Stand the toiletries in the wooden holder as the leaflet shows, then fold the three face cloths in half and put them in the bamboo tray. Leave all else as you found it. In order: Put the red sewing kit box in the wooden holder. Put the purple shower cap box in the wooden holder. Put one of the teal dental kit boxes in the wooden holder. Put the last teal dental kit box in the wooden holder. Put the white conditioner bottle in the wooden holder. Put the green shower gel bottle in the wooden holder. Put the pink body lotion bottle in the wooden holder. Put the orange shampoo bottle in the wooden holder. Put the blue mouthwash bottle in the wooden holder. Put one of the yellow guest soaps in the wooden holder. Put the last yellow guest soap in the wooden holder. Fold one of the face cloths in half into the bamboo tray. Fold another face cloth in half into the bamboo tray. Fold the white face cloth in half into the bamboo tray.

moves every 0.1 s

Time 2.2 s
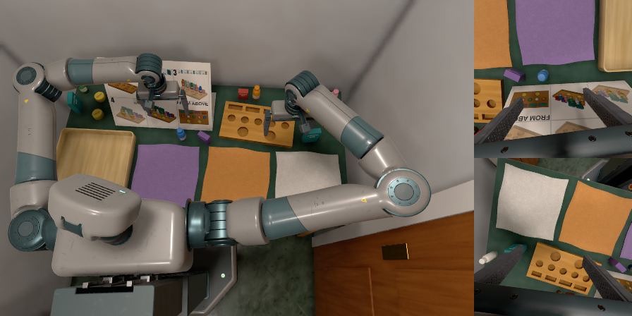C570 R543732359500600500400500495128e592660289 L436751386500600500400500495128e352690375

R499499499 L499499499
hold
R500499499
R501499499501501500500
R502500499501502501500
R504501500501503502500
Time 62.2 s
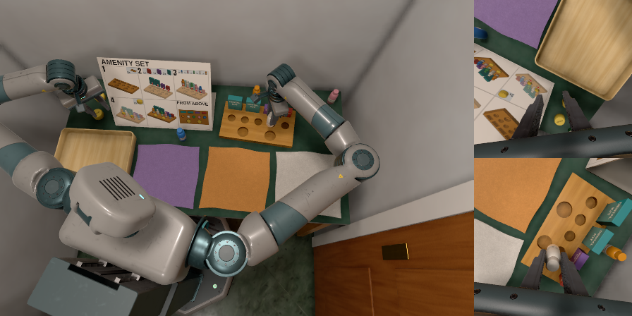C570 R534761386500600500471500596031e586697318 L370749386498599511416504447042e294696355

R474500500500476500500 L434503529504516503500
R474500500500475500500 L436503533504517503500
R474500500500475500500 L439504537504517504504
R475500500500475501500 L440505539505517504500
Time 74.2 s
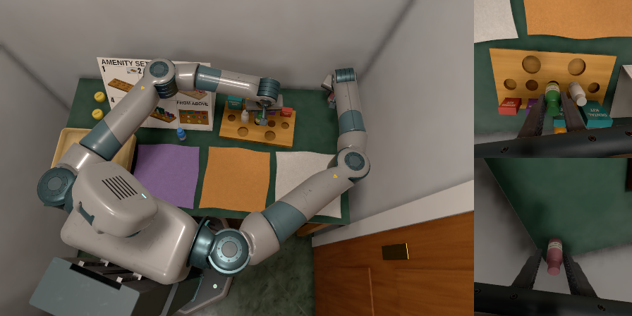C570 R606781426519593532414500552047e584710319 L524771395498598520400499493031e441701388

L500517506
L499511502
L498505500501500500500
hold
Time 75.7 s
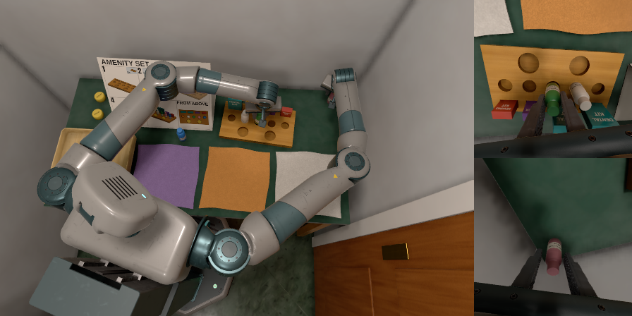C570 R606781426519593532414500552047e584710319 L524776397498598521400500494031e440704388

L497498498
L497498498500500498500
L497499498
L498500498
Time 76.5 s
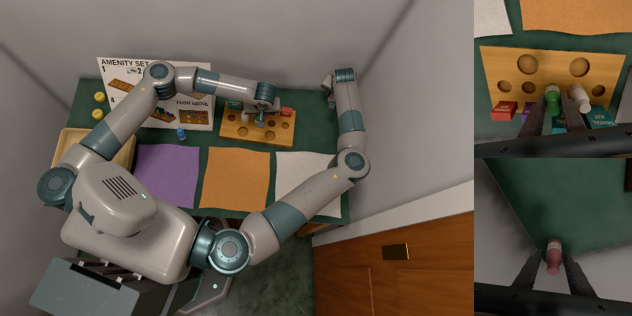C570 R606781426519593532414500552047e584710319 L524777396500598521400501494031e439704389

L499505499
L499505500
L498505500
L498505499
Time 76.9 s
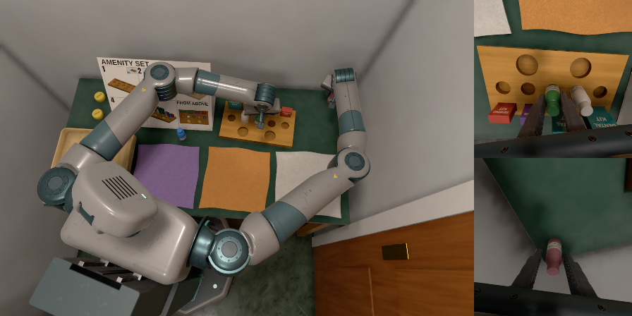C570 R606781426519593532414500552047e584710319 L524779397500598521400501494031e439705389

L498503499
hold
L499499499
hold
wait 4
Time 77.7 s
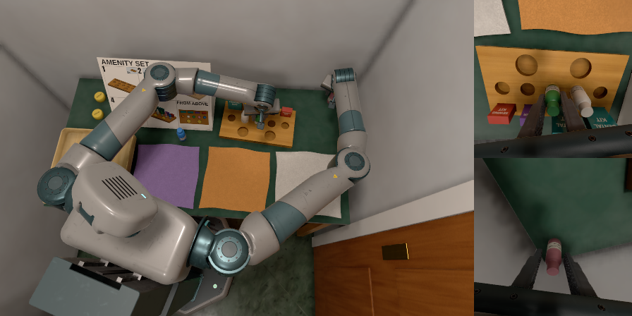C570 R606781426519593532414500552047e584710319 L524779397500598521400501494031e439706389

R499498499500500500497 L499499499500500500513
hold
R499498499500500500497
hold
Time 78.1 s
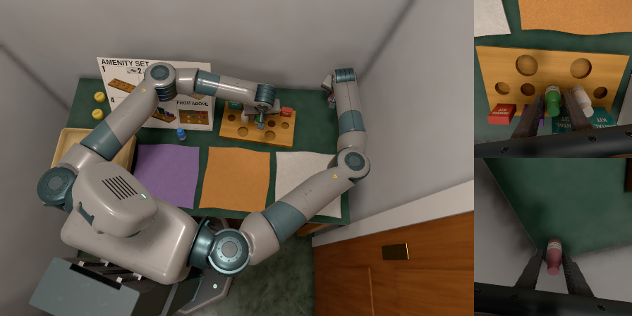C570 R606781426519593532414500552041e584710319 L524780396500598521400501494044e439706389

R498498499500500500497
hold
R498499499500500500497
hold
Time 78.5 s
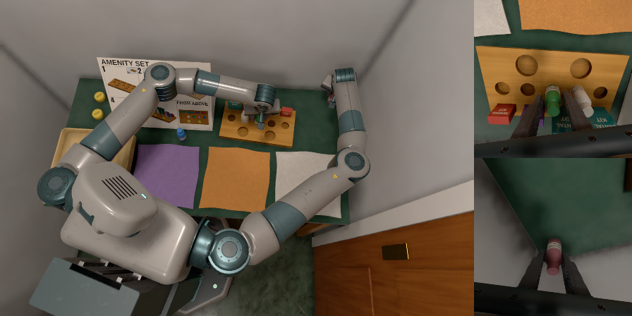C570 R606781426519593532414500552035e584710319 L524780396500598521400501494044e439706389

R499499499500500500497
hold
R499498499500500499497
hold
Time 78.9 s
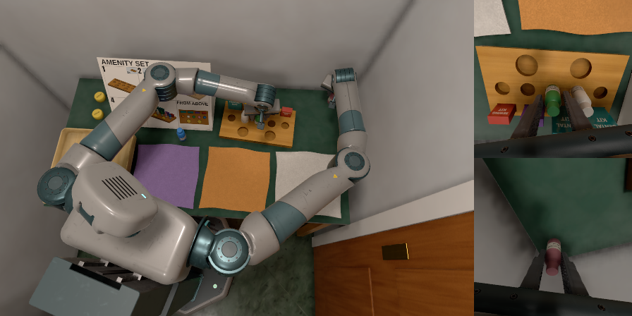C570 R606781426519593532414500552031e584710319 L524780396500598521400501494044e439706389

R499498499500500500497
hold
hold
hold
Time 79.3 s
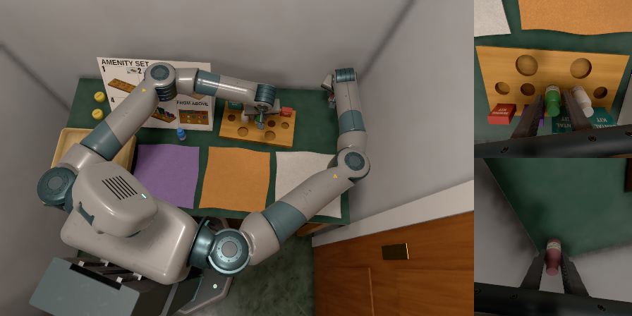C570 R606781426519593532414500552031e584710319 L524780396500598521400501494044e439706389

R497494498501500499500 L498493499
R496489497 L498485499
R494483496 L498474498
R493479494 L498465497
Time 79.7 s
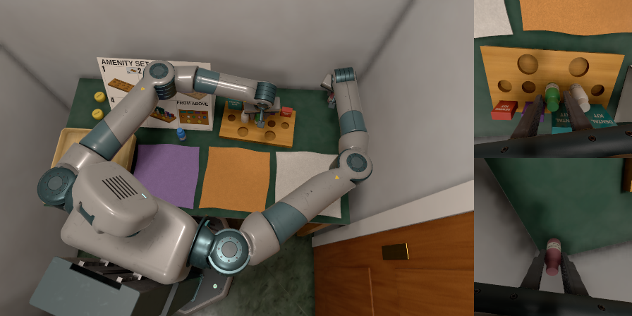C570 R605778425520592533414500552031e585709318 L523775396500598521400501494044e439704389

R492475493 L497459496
R491473491499499500500 L495457495
R489473489 L487461494499499499500
R486474487499498500500 L479467492498498499500
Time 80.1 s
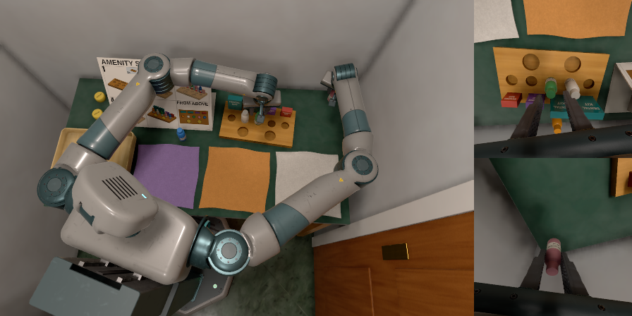C570 R603770423520593533414500551031e587705315 L522762395500598521400502493044e437696390

R483478483498496500500 L465474490497496499500
R479482480498494500500 L454480487496495499500
R477485477497492501500 L444482484494494500500
R475488476497491501500 L437484482493493500500
